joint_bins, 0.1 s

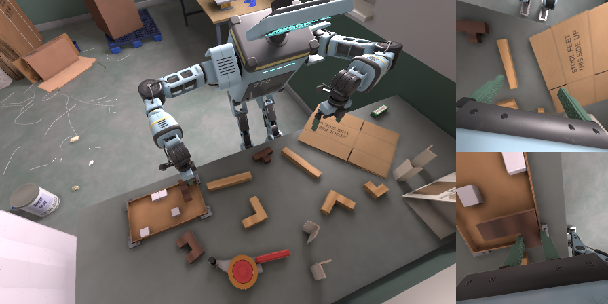R joints -23 95 38 98 90 -78 101, 415 -557 862, 0 -1 -100, -100 -1 0, 34. L joints 129 24 -87 99 -78 96 -105, 481 72 1022, 0 0 -100, 0 100 0, 110. Torso joints 395. Base. Camera 919 -500 1731, -54 15 -82, 36 93 -6

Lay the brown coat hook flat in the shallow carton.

127 128 128 128 128 129 129 56 128 128 128 128 128 128 128 255 128 128 128 128
